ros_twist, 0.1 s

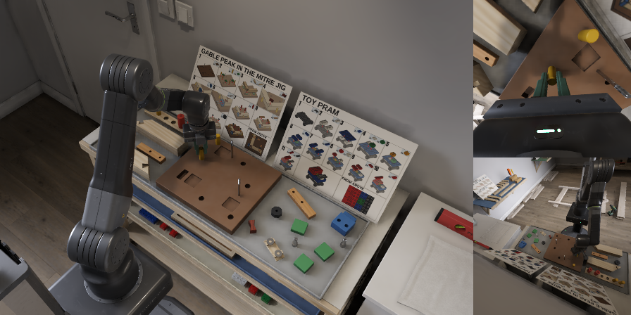R 581 104 80, 0 0 -100, 70 -71 0, 17. Base. Camera -173 -611 1226, 53 39 -75, 59 -80 0

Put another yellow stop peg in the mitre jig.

twist: {linear: {x: 0.001, y: 0.001, z: -0.034}, angular: {x: 0.00, y: 0.00, z: 0.00}}
gripper: {position: 0.000}
cmd_vel: {linear: {x: 0.000, y: 0.000}, angular: {z: 0.00}}
